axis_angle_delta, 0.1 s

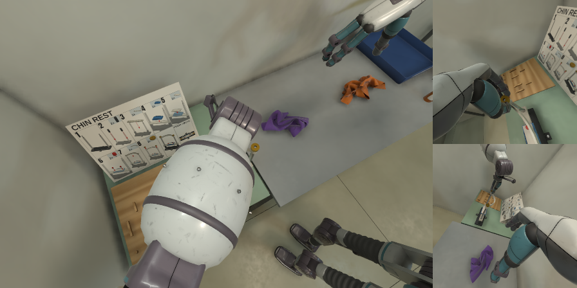R 514 -308 435, 0 0 -100, 59 81 0, 119, tips 21 -14 152, 30 130 154, 6 130 155. L 653 201 266, -2 -5 -100, -24 -97 5, 16, tips 22 -40 153, 34 -75 154, 8 -78 155. Base. Camera 501 276 837, 28 -29 -91, -75 -66 -2

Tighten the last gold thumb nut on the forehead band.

right position: 0.0 0.0 0.0; thumb: 0.0 0.0 0.0; index: 0.0 0.0 0.0; middle: 0.0 0.0 0.0
left position: -0.1 0.1 0.0; rotation: -0.02 0.01 -1.00 22.3; gripper: 0.2; thumb: 0.2 -2.1 -0.6; index: -0.2 1.0 -0.4; middle: 0.0 1.1 -0.4
base: 0.0 0.0 0.0
